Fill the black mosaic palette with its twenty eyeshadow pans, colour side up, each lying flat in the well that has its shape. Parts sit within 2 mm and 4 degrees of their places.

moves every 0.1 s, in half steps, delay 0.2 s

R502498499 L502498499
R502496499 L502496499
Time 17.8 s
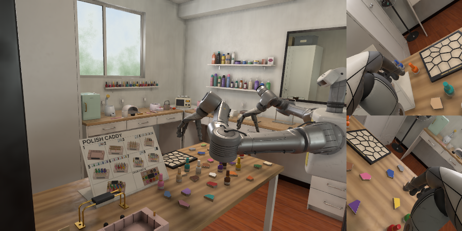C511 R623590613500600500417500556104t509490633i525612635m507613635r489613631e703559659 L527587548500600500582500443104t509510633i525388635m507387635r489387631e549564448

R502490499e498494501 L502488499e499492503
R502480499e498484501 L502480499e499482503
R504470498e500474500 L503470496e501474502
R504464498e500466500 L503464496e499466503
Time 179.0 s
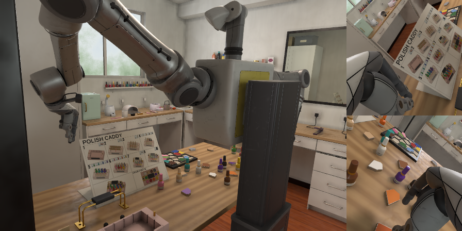C511 R608623551498600502427497568026t514521634i516580635m507547580r489544571e670508571 L412564451500600503507503400000t517459633i520446635m507453574r489456565e454465367

R504524498
hold
R501498497500500500500
hold
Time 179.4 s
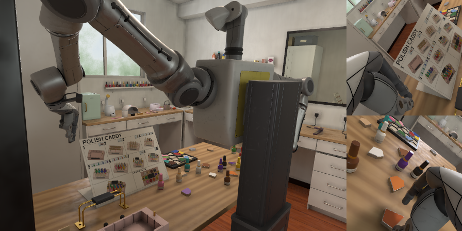C511 R613633550498600501433498574026t514521634i516580635m507547580r489544571e674518566 L412564451500600503507503400000t517459633i520446635m507453574r489456565e454465367

R502500499
R500504500
R498514501
R498524501
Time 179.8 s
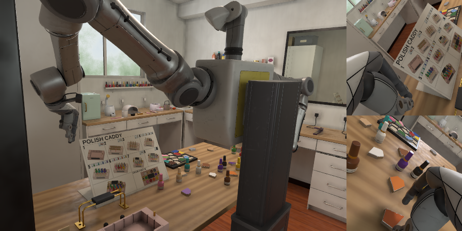C511 R613633549498600501433498574026t514521634i516580635m507547580r489544571e674518566 L412564451500600503507503400000t517459633i520446635m507453574r489456565e454465367

R500534500
R499536498
R499530498502498499500 Li499497500
R500520500
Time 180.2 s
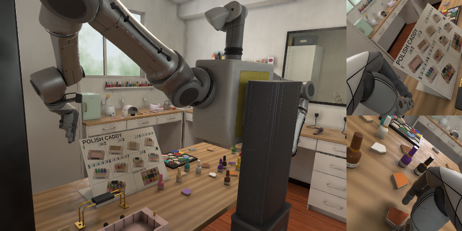C511 R612639550498600501433498574026t514521634i516580635m507547580r489544571e675523565 L412564451500600503507503400000t517459633i520446635m507453574r489456565e454465367

R500508500500500500500 Li500497500
Li500497500
Li500497500
Rt500502500i500497500 Li500497500
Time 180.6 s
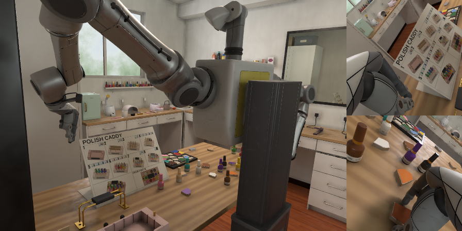C511 R612643550498600502432498573026t514521634i516580635m507547580r489544571e675527563 L412564451500600503507503400000t517459633i520446635m507453574r489456565e454465367

Rt501504500i500495500 Li500497500
Ri500495500 Li500497500
Rt501504500i500495500 Li500497500
Rt501503500i500495500 Li500497500
Rt501503500i500495500 Li500497500
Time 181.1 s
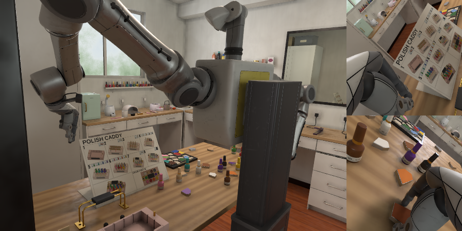C511 R612643550499600502432498573020t514525634i517576636m507547580r489544571e675527563 L412564451500600503507503400000t517459633i520446635m507453574r489456565e454465367

Rt501504500i500495500 Li500497500
Rt500501500i500497499 Li500497500
Rt500506499i501493498m500500498r500500499 Li500497500
Rt501512497i502488496m500500496r500500497 Li500497500
Rt501515496i502487496 Li500498500
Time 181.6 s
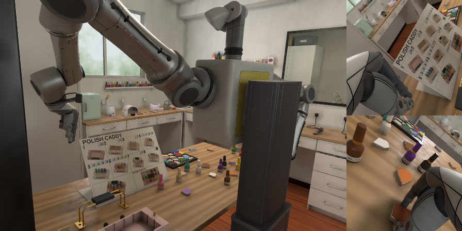C511 R612643550499600502432498573016t515527634i516572636m507547580r489544571e675527563 L412564451500600503507503400000t517459633i520446635m507453574r489456565e454465367

Rt501515496i501486496m500500497r500500497
Rt501514497m500500497r500500497
Rt501514497m500500497r500500497
Rt501514497m500500497r500500497
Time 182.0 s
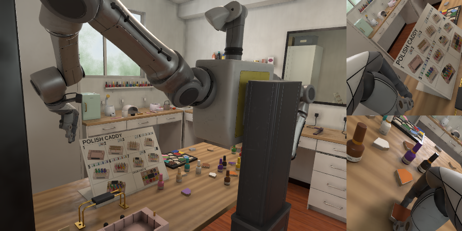C511 R612643550499600502432498573015t515528634i517570635m507547576r489544568e675527563 L412564451500600503507503400000t517459633i520446635m507453574r489456565e454465367

R502490499t501514497m500500497r500501497
R502470499501496502500t501514496m500500497r500501497
R499448498501488502500t501514496m500500497r500501497
R492430498500478500500t501514496m500500497r500501498 Li499497500
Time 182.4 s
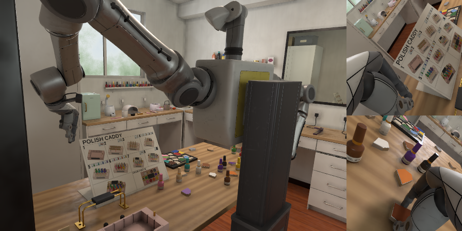C511 R612642550499600502432498573015t515528634i516570635m507548572r489544564e675526563 L412564451500600503507503400000t517459633i520446635m507453574r489456565e454465367

R483420498500468500500t500514497m500501497 Li499497500
R467418498498458501500t500514497r500501499 Li500497500
R450426496498452501500t500514497 Li500497500
R431444494500446500500t500514497 Li500497500
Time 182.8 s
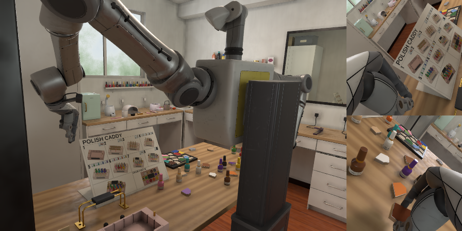C511 R610628550498600502421497562015t515528634i516570635m507548568r489546561e671512570 L412564451500600503507503400000t517459633i519446635m507453574r489456565e454465367

R417466495500444500500t500514496 Li500497500
R415484499498442501500t500514496 Li500497500
R417496507498440501500t500514496 Li500497500
R419500519498440501500t500514497 Li500497500
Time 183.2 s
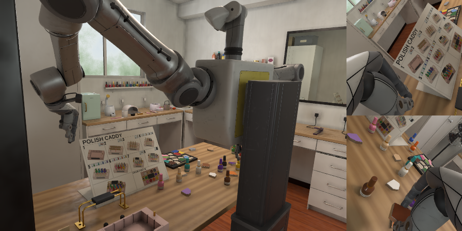C511 R596616549498600502404498527015t515528634i516570635m507549567r489546560e664500577 L412564451500600503507503400000t517459633i520446635m507453574r489456565e454465367

R425498530498440501500t500514497 Li500497500
R432496535499444503500t500514497 Li500497500
R441498539499448503500t500514497 Li500497500
R447498545498446501500t500514496 Li500497500
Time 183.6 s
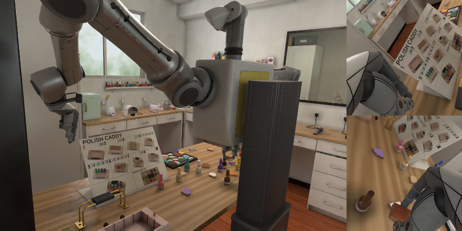C511 R579615554499600500402499483015t515528634i516570635m507549567r489546560e661505581 L412564451500600503507503400000t517459633i520446635m507453574r489456565e454465367

R447498554500442500500t500514496 Li500497500
R454498562500440500500t500514496 Li500498500
R456500565500438500500t500514497
R457500567500438500500t500514497
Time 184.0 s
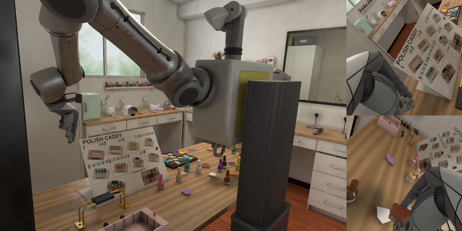C511 R567615564498600499417497444015t515528634i516570635m507549567r489546560e652511590 L412564451500600503507503400000t517459633i520446635m507453574r489456565e454465367

R457498567499438498500t500514497
R455498568501438497500t500514496
R456500570502438499500t499514496e409542538
R454500571502438499500t499514496e403536535
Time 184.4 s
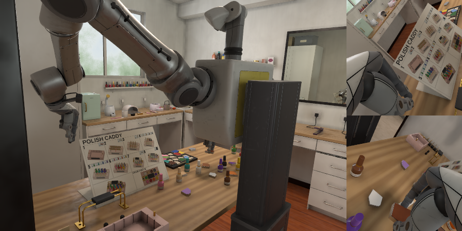C511 R558615579498600497452497412015t515528634i516570635m507549567r489546560e640522598 L412564451500600503507503400000t517459633i520446635m507453574r489456565e454465367

R454500571502440499500t499514497e396530532
R452504572501442497500t499514497e391530525
R453508573502442499500t499514497
R452522572502444499500t499514496 Li499497500
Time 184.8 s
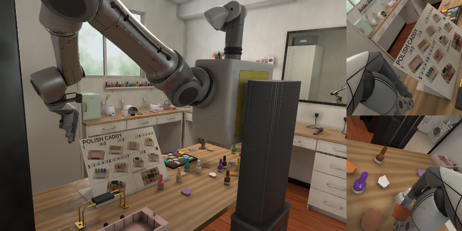C511 R549615595499600497496497400015t515528634i516570635m507549567r489546560e621530606 L412564451500600503507503400000t517459633i520446635m507453574r489456565e454465367

R454536571504446498500t499514496e379522507
R461554558504452498500t499514496 Li500497500
R471568543504458500500t499514497 Li500497500
R486568524504468500500t499514497 Li500497500
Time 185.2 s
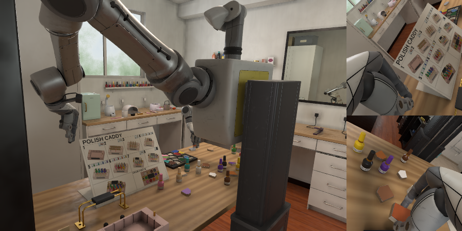C511 R539620611500600496538496407015t515528634i516570635m507549567r489546560e597536609 L412564451500600503507503400000t517459633i519446635m507453574r489456565e455465367

R496558509504478500500t499514497 Li500497500
R501538502504488500500t499514496 Li500497500
Rt499514496 Li500497500
Rt499514496 Li500497500
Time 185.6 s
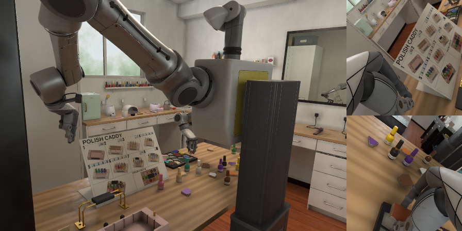C511 R535632618501600497558497419015t515528634i516570635m507549567r489546560e582543607 L412565451500600503507503400000t517459633i520446635m507453574r489456565e455465367

Rt499514497i502487497 Li500497500
Rt499514497 Li500497500
Rt499514496 Li500497500
R502500499t499514496 Li500497500
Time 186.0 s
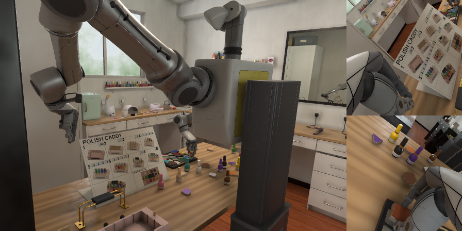C511 R535635618501600498561498421015t515528634i516570635m507549567r489546560e581544607 L412564451500600503507503400000t517459633i520446635m507453574r489456565e455465367

R501504497t499514496 Li500497500
R501508497499502503500t498514497i502486496 Li500497500
R501512497t498513497 Li500498500
R502512499t498513497
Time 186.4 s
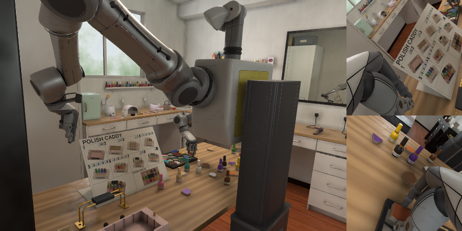C511 R535636618501600498561498421015t515529634i516571636m507549567r489546560e580544607 L412564451500600503507503400000t517459633i520446635m507453574r489456565e455465367

R502512499t498514496
R502510499t498514496
R504508498t498514496
R504504498t499508498i502491498
